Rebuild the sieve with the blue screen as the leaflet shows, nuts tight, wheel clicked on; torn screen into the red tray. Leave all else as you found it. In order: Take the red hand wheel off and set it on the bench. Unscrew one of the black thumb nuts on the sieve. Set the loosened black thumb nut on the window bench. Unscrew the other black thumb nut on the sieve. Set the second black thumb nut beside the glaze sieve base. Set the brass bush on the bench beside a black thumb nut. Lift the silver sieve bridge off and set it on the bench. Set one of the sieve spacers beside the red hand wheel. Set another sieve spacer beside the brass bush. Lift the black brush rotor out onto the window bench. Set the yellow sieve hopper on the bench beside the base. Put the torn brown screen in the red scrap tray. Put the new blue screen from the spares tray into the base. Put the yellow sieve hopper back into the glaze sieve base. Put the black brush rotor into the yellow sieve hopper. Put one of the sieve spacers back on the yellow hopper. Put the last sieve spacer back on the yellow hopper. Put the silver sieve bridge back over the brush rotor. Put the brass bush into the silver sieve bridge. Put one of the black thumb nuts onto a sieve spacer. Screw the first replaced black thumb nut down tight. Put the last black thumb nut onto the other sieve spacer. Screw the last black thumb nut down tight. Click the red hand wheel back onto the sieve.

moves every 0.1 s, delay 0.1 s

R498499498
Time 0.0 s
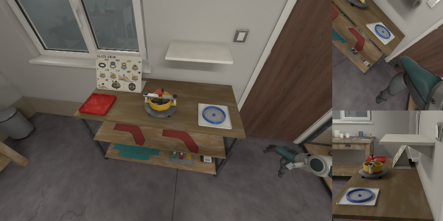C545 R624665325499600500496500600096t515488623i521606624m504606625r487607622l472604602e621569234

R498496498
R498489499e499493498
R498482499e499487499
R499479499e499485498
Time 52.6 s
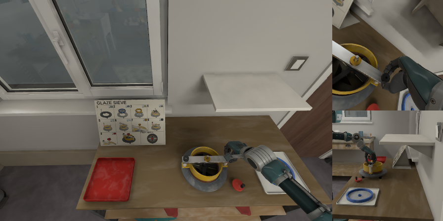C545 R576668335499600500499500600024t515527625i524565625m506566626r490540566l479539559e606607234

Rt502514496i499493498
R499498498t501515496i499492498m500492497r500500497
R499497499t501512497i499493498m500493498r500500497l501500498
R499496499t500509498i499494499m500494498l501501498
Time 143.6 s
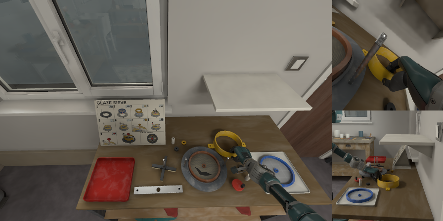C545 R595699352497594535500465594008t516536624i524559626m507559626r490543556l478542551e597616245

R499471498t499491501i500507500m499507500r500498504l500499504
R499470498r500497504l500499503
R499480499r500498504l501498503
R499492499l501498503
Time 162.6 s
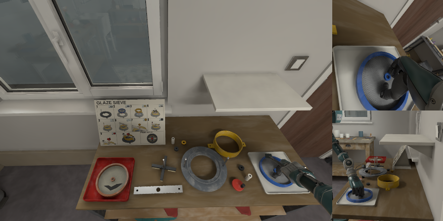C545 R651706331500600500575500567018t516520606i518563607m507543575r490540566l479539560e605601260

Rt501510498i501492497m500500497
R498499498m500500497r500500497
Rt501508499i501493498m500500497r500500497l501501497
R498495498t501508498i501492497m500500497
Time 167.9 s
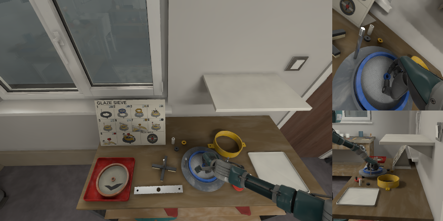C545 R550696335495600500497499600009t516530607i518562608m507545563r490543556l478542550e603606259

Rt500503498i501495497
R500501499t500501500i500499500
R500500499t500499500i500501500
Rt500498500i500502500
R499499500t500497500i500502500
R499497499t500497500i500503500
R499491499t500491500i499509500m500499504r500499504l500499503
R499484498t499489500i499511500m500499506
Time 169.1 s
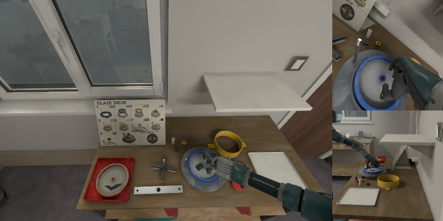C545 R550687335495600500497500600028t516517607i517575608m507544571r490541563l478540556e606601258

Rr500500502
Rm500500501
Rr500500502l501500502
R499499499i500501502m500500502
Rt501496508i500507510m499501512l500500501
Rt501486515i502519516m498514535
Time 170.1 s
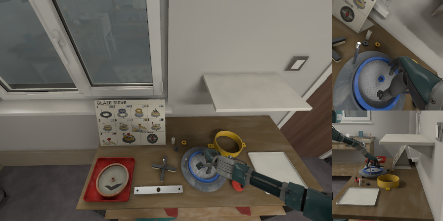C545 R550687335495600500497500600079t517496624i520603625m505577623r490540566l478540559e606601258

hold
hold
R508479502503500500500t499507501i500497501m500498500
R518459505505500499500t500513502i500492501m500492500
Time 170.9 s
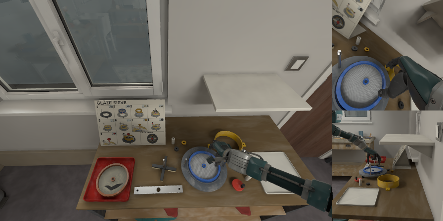C545 R563669340496600509497491600072t515506624i524591626m506593625r490540566l479539560e615585254

R546481516506500499500t500515500i500489500m500488500
R546499515506500499500t500513500i500487500m500488500
R543521514506500499500t500510500i500488500m500488500
R539536513507500499500t500503500i500488500m500488500
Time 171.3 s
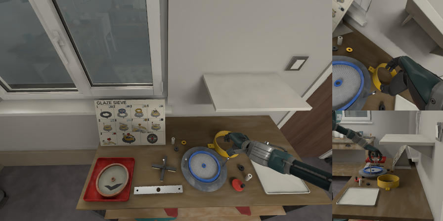C545 R579663346498599516496484599046t515520624i524582625m506580625r490540566l479539560e618579251

R533546511507500499500t500502500i500489500m500495500
R527548509507500499500t500502500i500495500m500495500
R516538504505500499500t500500499i500501500m500499500
R506526500503500499500t500505499i500499500m500496500r500500499l500501499
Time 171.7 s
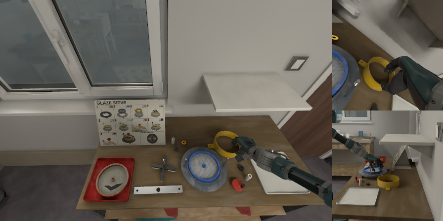C545 R594679352498597525496475597030t515524625i524569625m506570625r490540566l479539560e613591250

R500512499t500501500i500498500m500499500r500501500
R498506499t500504499m500498499r500500499l500500499
Rt501510498i499494499m500495499r500500497l500500498
R499500499t500499500i500499500m500501500r500500501l500500501
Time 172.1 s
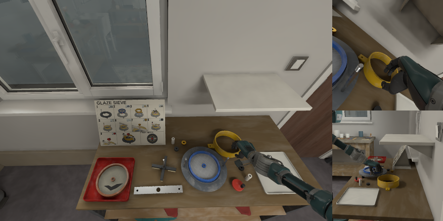C545 R596687352499596527496473596026t515527624i524568625m506567625r490540566l479539559e609599249

Rr500500501l500500501
hold
hold
R499507499t500503500i500495500m500496500
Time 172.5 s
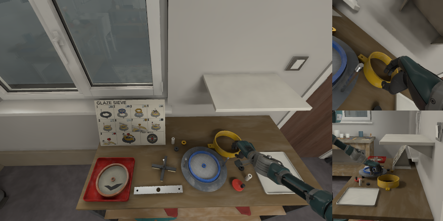C545 R596687352499596528496472596025t515527624i524567625m506567625r490540566l479539559e609599249

R499515499
R498520499i500495500m500496500
R498519500t500503500i500495500m500496500
R499518500i500495500m500496500
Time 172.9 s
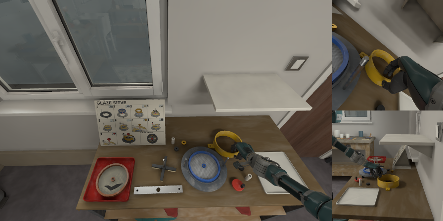C545 R595692352499596527496473596018t515530624i524562625m506564625r490540566l479539559e606603250

R499516499t500503501i500495500m500496501
R499510499t500503501i500495500m500496501
R499505499t500504500i500495500m500495500
R500501499t500505500i500500499m500494500
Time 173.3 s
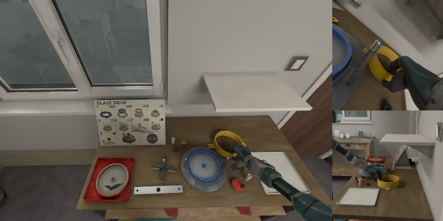C545 R595699352499596527496473596011t515532625i524557626m506559626r490540566l479539559e602609250

R499501499t500506500m500494500
Rt500501499i500498499m500499499
Rt502522491i497487496m499490493r500500499l500500499
Rt506540476i495477490m498480486r500500497l501500497
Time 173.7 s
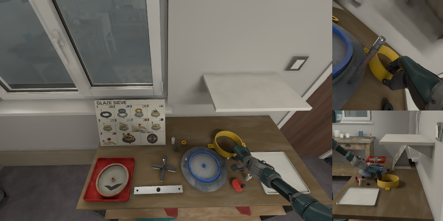C545 R595699352499596527496473596005t515535625i524556625m506555626r490540566l479539559e602610251

Rt509551463i493471484m498473481
Rr500500497
R499493499i493471483r500500497l501500498
R499484499t508548465l500500498
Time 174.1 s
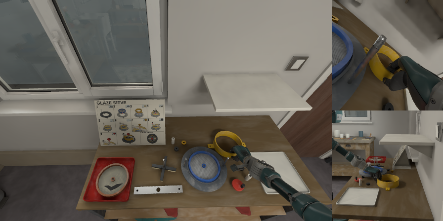C545 R595699352499596527496473596000t516539623i523554625m506555625r490540563l479539557e602609250

R500476499r500500497l500500498
R500473499r500500497l500500498
R497467497
R492458493r500501498l500501498
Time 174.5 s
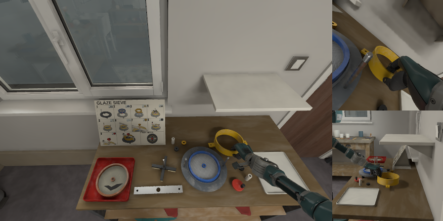C545 R595691352499596527496473596000t516539623i524554625m506555625r491540559l479539554e608601249

R485452488e522464490
R477454481501501500500e519465487
R471458477r499501499l500501499
R469460475
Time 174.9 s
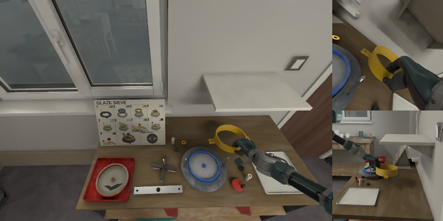C545 R590675348500596527497473596000t516539623i524554625m506555625r491541558l479540552e614590246

R467464474
R465469472500500501500r500501499l500501499
R462476470500501501500
R459483468
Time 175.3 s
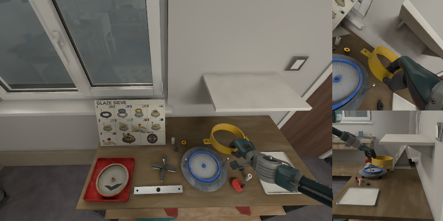C545 R576659336499596528498472596000t516539623i524554625m506555625r490542557l478542551e619577241

R457487466
R457488466
R458492466500501500500
R459499467
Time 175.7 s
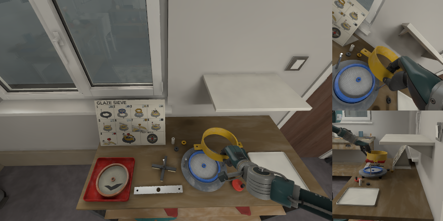C545 R561655325499596528498472596000t516539623i524554625m506555625r490542556l478542551e619578239

R468507474e492524495
R481512485e494518496
R493512495t508547466i492470482r500501499e495511498
R498508499e498504498
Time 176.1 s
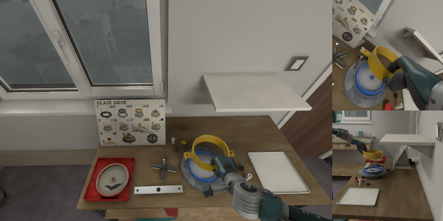C545 R549656315500596527500473596000t516539623i524554625m506555625r490542556l478542551e617588238

R499503500501500500500e500500499
R499500499
hold
R499499499
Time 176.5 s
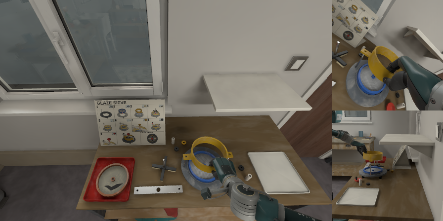C545 R549659315500596528500472596000t516539623i524554625m506555625r490543556l478542551e616590237

hold
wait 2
R499503499501501500500
R499506498501502500500
R499506498
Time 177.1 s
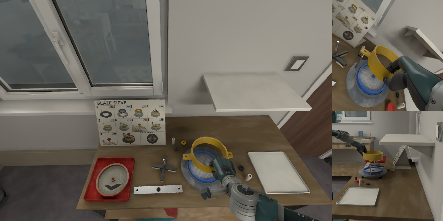C545 R549660315500596528500472596000t516539623i524554625m506555625r490543556l478542551e616590237

R499503499
R499501499
hold
hold
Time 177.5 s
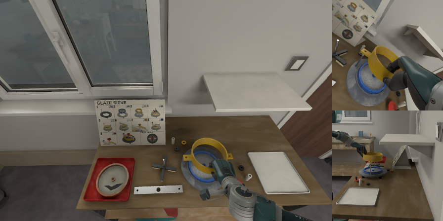C545 R549661314500596528501472596000t516539623i524554625m506555625r490543556l478542551e615592236

hold
R499499499
R499501499
R499503499t507547467i492469481
R499505499500501500500
R499505499
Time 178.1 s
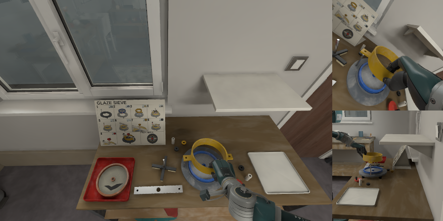C545 R549662314500596528501472596000t516539623i524554625m506555625r490543556l478542551e615592236

R499505499
R499504499
hold
hold
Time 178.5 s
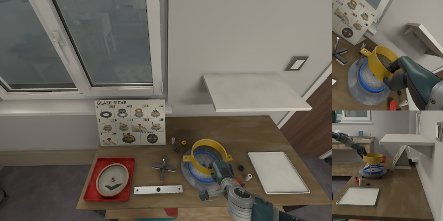C545 R549664314500596528502472596000t515539623i524554625m506555625r490543556l478542551e614594235

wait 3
R499500498
R499502498
R499504498
R499505499
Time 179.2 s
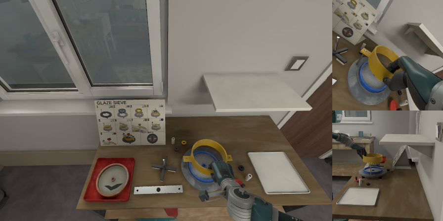C545 R549665314500596528502472596000t515539623i524554625m506555625r490543556l478542551e614594235

R499506499
R499506499
R499506499
R499504499
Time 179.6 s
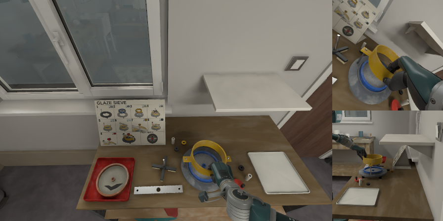C545 R549668314500596528502472596000t516539623i524553625m506555625r490543556l478542551e613596235

R499502499
Rt508546468
R499500499
hold
hold
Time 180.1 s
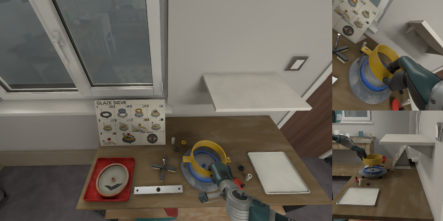C545 R549669314500596528502472596000t516539623i523553625m506554625r490543556l478542551e613597234

hold
R498500500
hold
R499500498
R500499497
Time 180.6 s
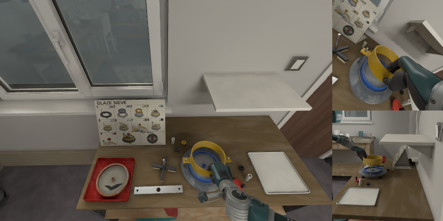C545 R549669314500596528502472596000t516538623i524553625m506554625r490543556l478542551e612597234

R501500497t507546468i492469480
R500499499
hold
hold
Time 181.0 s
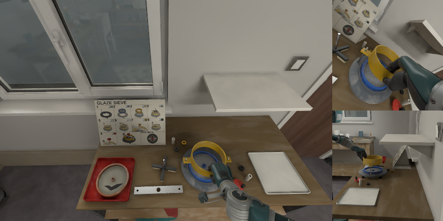C545 R549669314500596528502472596000t516539623i524553625m506554625r490543556l478542551e612597234

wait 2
R499499498
R500500498
R500500499
R499501499
R499502499
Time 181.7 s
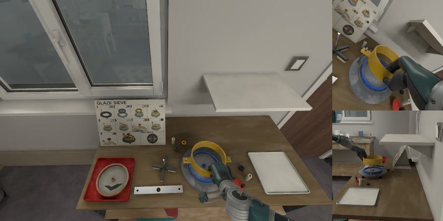C545 R549670314500596528502472596000t516539623i524553625m506554625r490543556l478542551e612597234

R499504499
R499505499
R499506499
R499505499
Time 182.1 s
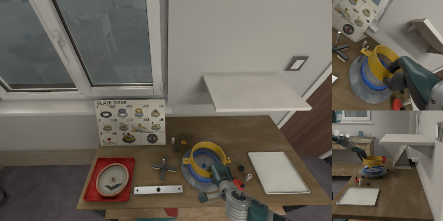C545 R549672314500596528502472596000t516538623i524553625m506554625r490543556l478542551e612598234

R499505499
R499505499
R499505499
R499505499t507546469i491468479
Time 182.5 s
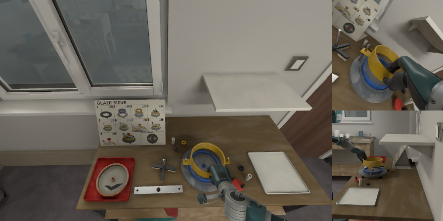C545 R549674314500596528502472596000t516538623i524553625m506554625r490543556l478542551e611600233

R499505499
R499505499
R499505499
R499505499
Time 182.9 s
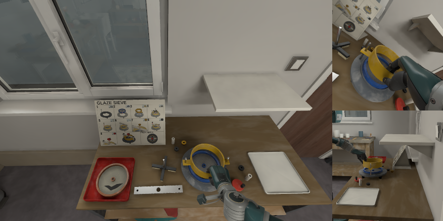C545 R549676314500596528502472596000t516538623i524553625m506554625r490543556l478542551e610601233

R499505499
R499505499
R499505499
R499506499
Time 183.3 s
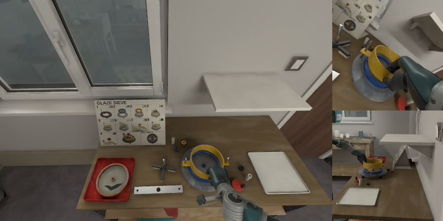C545 R549679314500596528502472596000t516538623i524553625m506554625r490543556l478542551e609603233

R499505499
R499505499
R499505499
R499505499
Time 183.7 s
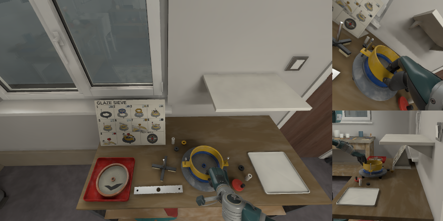C545 R549681314500596528502472596000t516538623i524553625m506554625r490543556l478542551e608604232

R499505499
R499505499
R499505499
R500505499
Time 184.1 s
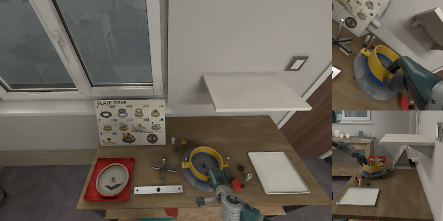C545 R549684314500596528502472596000t516538623i524553625m506554625r490543556l478542551e607606232

R499504499
R499499499
hold
hold
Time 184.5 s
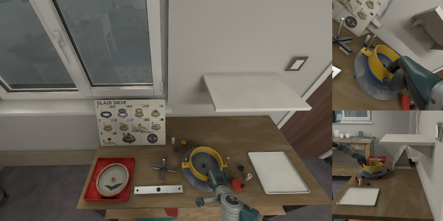C545 R549685314500596528502472596000t516538623i524553625m506554625r490543556l478542551e607606232

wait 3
Rt504535482i494476487m498480488
Rt501511496i498493497m500494497
R500498500t500499500i500501500m500501500
Ri501501500m499501500
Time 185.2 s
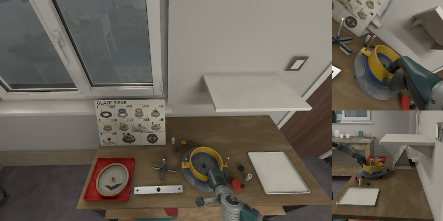C545 R549685314500596528502472596003t516536624i524554625m507555625r490543556l478542551e607606232

R499498500t500499500i500502500m499502500
R499496499t500499499i500502499m500502499
R499488499t500495499i500507499m500506499r500499502l500499501
R499479499t500489500i500511500m500510500r500499504l500498504
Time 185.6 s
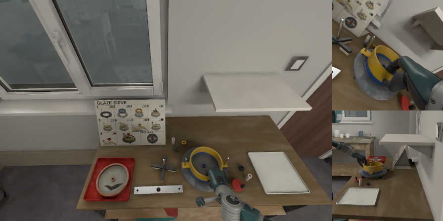C545 R549683314500596528502472596008t516535623i524557625m506558625r490543556l478542551e607606232

R499474499t500491501r500498507l501497504
R499473499t500495501l501499505
R499482499r500499503
Rt500501500r500500502l500500503
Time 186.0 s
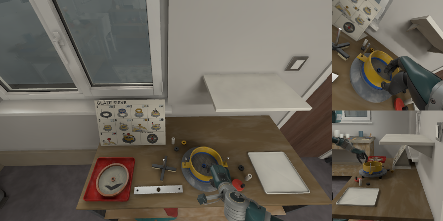C545 R549673314500596528502472596027t515525624i524567625m506567625r490541563l479540556e611600233

Rr500500502
Rl500500502
Rr500500502
Rt500499501i500502501
Rt499491502i498512502m499492494
Rt499478502i496525502m499481478
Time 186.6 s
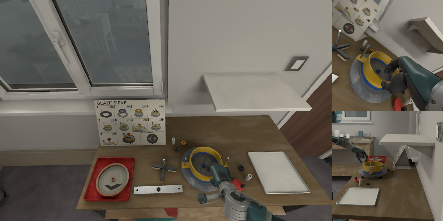C545 R549673314500596528502472596027t515525625i524569626m506567625r490540565l478540559e611600233

Rt500468499i493532498m500479463
Rt500471497i494526496m500488461
Ri495514496m501495472
Rt500492498m501499488
